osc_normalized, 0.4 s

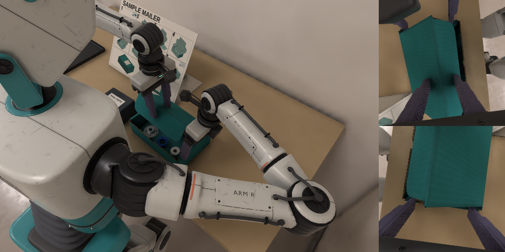R 340 -206 86, 5 22 -97, 97 -23 0, 112. L 354 -63 168, 4 -1 -100, -97 23 -4, 51. Base. Camera -92 -424 790, 54 31 -78, 49 -87 0

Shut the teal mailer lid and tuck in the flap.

[0.000, 0.000, 0.000, 0.000, 0.000, 0.000, -0.75, -0.061, 0.013, -0.155, -0.038, -0.162, 0.000, 0.22, 0.000, 0.000, 0.000]
